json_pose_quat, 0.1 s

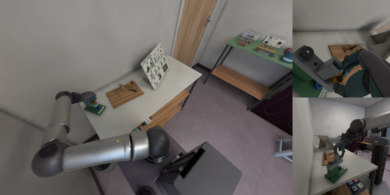R 620 123 132, -6 -10 -99, 56 -83 5, 17, tips 14 31 124, 24 64 125, 6 62 125, -10 43 56, -22 42 50. Base. Camera -1 108 805, 46 -39 -80, -65 -76 0
{"arm": {"position": [0.620, 0.123, 0.132], "rotation": [0.037, 0.955, 0.290, -0.044], "gripper": 0.017, "thumb": [0.014, 0.031, 0.124], "index": [0.024, 0.064, 0.125], "middle": [0.006, 0.062, 0.125], "ring": [-0.010, 0.043, 0.056], "little": [-0.022, 0.042, 0.050]}, "base": [0.000, 0.000, 0.000]}

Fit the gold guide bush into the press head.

{"arm": {"position": [0.619, 0.123, 0.130], "rotation": [0.040, 0.941, 0.333, -0.043], "gripper": 0.002, "thumb": [0.017, 0.049, 0.118], "index": [0.022, 0.055, 0.122], "middle": [0.006, 0.055, 0.122], "ring": [-0.011, 0.043, 0.056], "little": [-0.021, 0.041, 0.051]}}
